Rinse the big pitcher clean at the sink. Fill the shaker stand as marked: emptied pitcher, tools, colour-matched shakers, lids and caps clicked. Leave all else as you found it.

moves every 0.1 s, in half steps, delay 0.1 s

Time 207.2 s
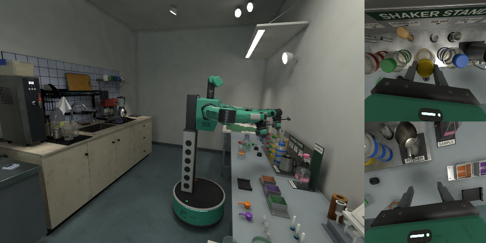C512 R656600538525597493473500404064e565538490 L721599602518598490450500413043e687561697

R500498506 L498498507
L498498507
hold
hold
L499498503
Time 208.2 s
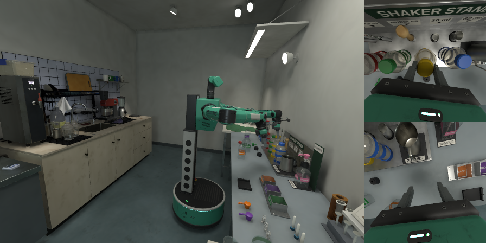C512 R656600539525597493473500404064e566538490 L721602602518598490450500413043e687563697

L498526501
L497524503
L498524505
L499520503
L498526505
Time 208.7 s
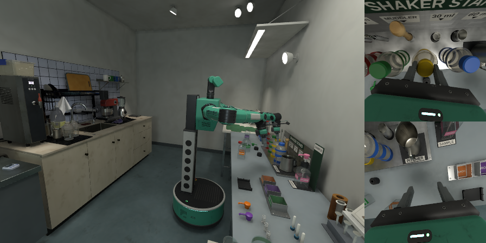C512 R656600539525597493473500404064e566538490 L721608602519598489451500413043e687567697

L498528505
L498528505
hold
hold
hold
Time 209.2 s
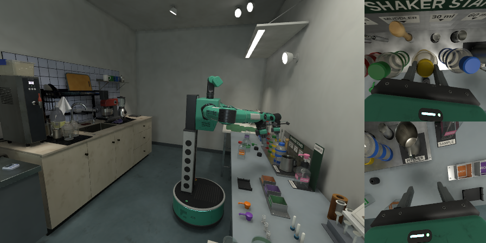C512 R656600539525597493473500404064e566538490 L722609602520597489451500413043e686568697

L496512506
L496500506
L498488505
L498478505e503482497
L497476503
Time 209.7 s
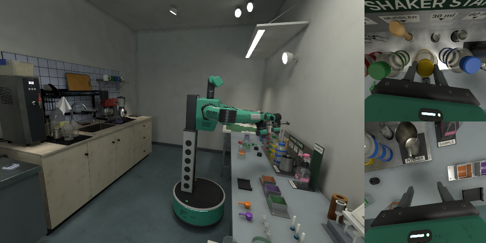C512 R656600539525597493473500404064e566538490 L722609602518598489451500413043e686567697

L497484503
hold
L499496503
hold
hold
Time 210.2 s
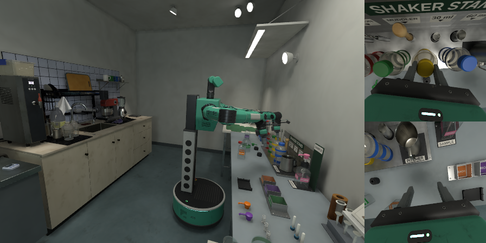C512 R656600539525597493473500404064e566538490 L721606602518598490451500413043e687565697

hold
L497496503
L497504503
L499516503
L499522503
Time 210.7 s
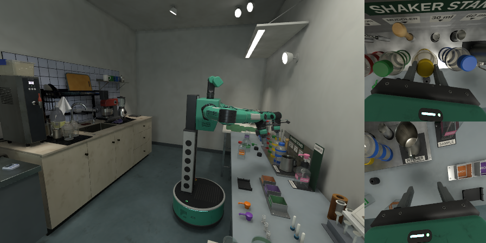C512 R656600539525597493473500404064e566538490 L721606602518598490450500413043e687565697

L499514503
L497506503500500500521
hold
hold
hold
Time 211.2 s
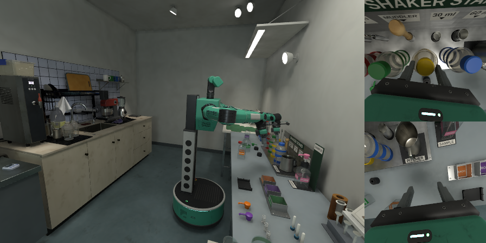C512 R656600539525597493473500404064e566538490 L721610602518598490451500413064e687567698

L498480505
L495450508
L484440531498496501500
L467458567500494500500
L456478595500492500500
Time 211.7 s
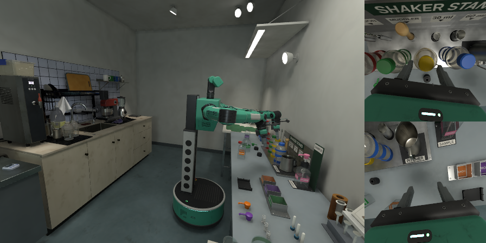C512 R656600539525597493473500404064e566538490 L720602605518598490451500413064e687564700

L449492606500492500500e498506599
L448498608501492502500e492506605
L448500608501492502500
L448500608501490502500
L446500609501490502500
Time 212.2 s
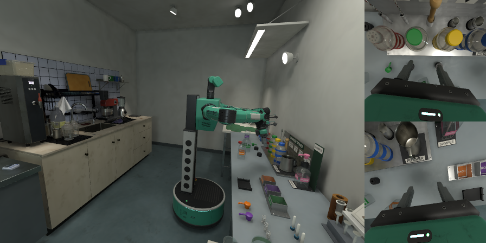C512 R656600539525597493473500404064e566538490 L708599631519598491458500409064e686566726

L446498609501492502500
L446500609501492502500
L448500608501490502500
L446504609501490502500e450488601
L447506606500490500500
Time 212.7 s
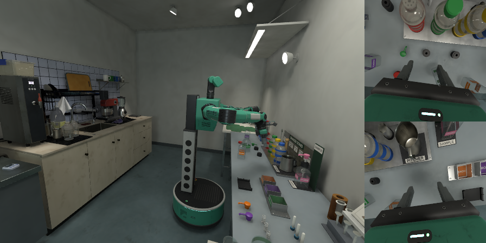C512 R656600539525597493473500404064e566538490 L694600658520598492465500406064e677567753

L447510606500490500500
L447516606501492502500
L450522603501492502500
L453532594501490502500
L458542583503490501500
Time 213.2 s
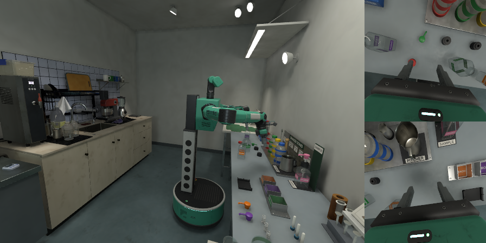C512 R656600539525597493473500404064e566538490 L681603686520598494473500404064e658563780

L466556565502492499500
L476572545500494500500
L486584526500494500500
L493588511500494500500
L497584503
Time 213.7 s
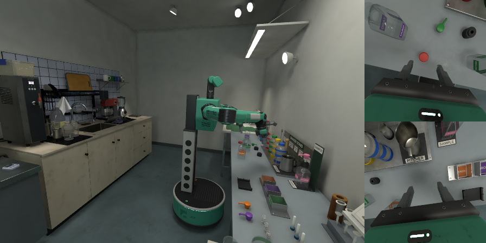C512 R656600539525597493473500404064e566538490 L674620701521598496480500402064e641561793

L498568501500498500500
L496550501500498500500
L497534499
L497518499
L498508501
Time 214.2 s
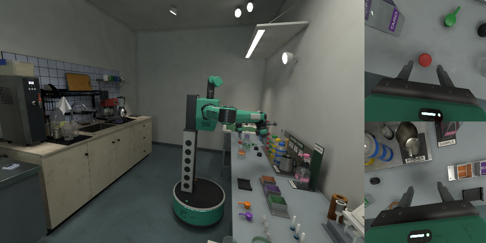C512 R656600539525597493473500404064e566538490 L673637701520598496483500401064e641567792

hold
hold
hold
hold
hold
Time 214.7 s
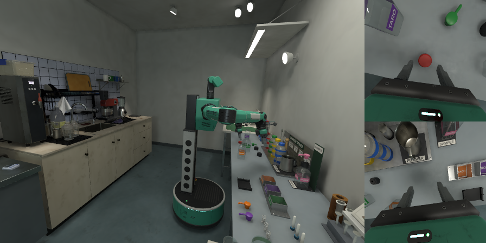C512 R656600539525597493473500404064e566538490 L673638701520598496483500401064e641568792

L499498496
hold
R498498501
hold
hold
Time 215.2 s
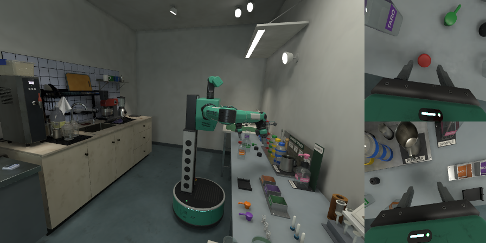C512 R656600539525597493473500404064e566538490 L673638701520598496483500401064e641568792

L507524502e509504490
L515548501
L513554500
L502544499
L498528501
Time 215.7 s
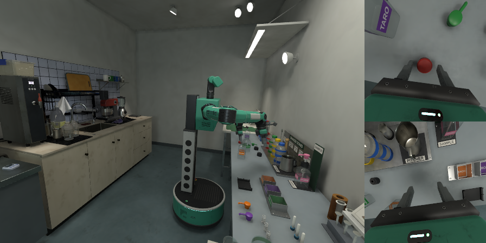C512 R656600539525597493473500404064e566538490 L676646701520598496483500401064e643570790

L496518501
L498508501
hold
L498502501500500500503
L498502501500500500468
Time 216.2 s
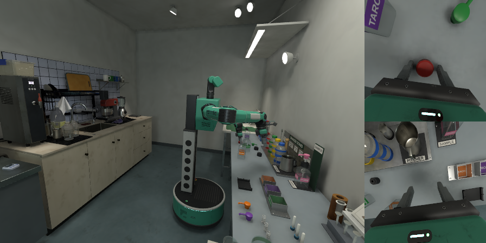C512 R656600539525597493473500404064e566538490 L676650701521598496483500401064e643572790

hold
hold
hold
hold
hold
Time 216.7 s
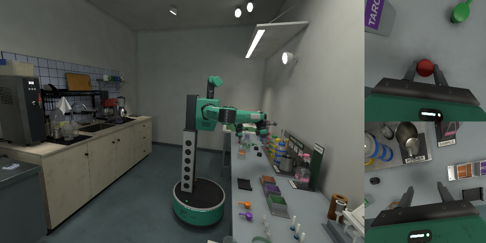C512 R656600539525597493473500404064e566538490 L676650701521598496483500401043e642572790

hold
hold
L500472500
L500438500
L500412500
